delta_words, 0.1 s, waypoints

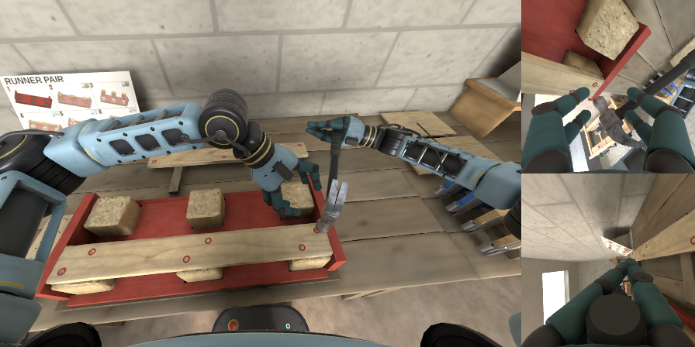R 164 349 475, -94 -1 33, -3 100 -7, 0, tips 19 22 127, 19 31 141, -19 9 139, -19 -11 140. L 83 335 217, 61 79 -8, 64 -43 64, 49, tips 19 33 131, 19 -32 131, -19 -33 131, -19 33 131. Base. Head 0 50. Camera 513, 0 77 63, 100 0 0

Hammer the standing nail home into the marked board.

R left 1 tipnear 3t500533462i500442481m500491498r500500500 L right 8 up 10 away 10 tipaway 6 cw 9 tipright 1 open 1t500500500i500500500m500500500r500500500 B500500500 E500500
